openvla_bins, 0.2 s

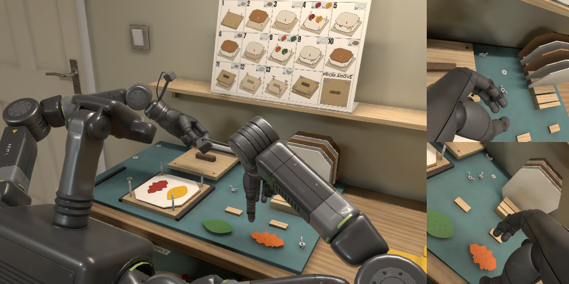R 93 139 839, 0 92 39, 34 -37 87, 63, tips 15 8 124, 24 85 126, 6 86 125, -9 40 66, -21 39 59. L -26 6 1071, 60 71 -37, -50 -2 -87, 12, tips 15 -33 125, 24 -60 125, 6 -60 126, -10 -40 66, -21 -39 59. Base. Camera 578, -1 -92 -39

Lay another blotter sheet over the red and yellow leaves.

128 128 128 128 128 128 166 128 128 128 128 128 128 128 128 128 128 128 128 128 128 128 162 136 130 142 128 117 32 128 128 128 128 128 128 128 128 128 128 128 128 128 128 128 128 128 128
